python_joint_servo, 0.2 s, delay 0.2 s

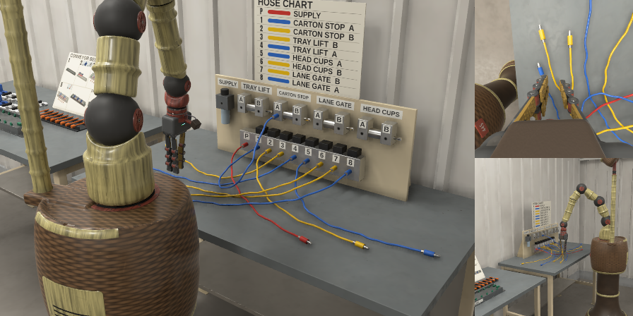R joints -11 23 21 115 14 19 -81, 486 110 110, 1 8 -100, 98 -20 0, 25. Torso joints 341. Base. Camera -930 -726 805, 85 37 -38, 39 -92 -2
arm.servo_j([-0.190, 0.394, 0.373, 2.015, 0.240, 0.335, -1.408])
arm.gripper.move(0.025)
torso.move(0.341)
base.move(0.000, 0.000, 0.000)

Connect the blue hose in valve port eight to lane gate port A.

arm.servo_j([-0.274, 0.409, 0.440, 2.022, 0.308, 0.257, -1.559])
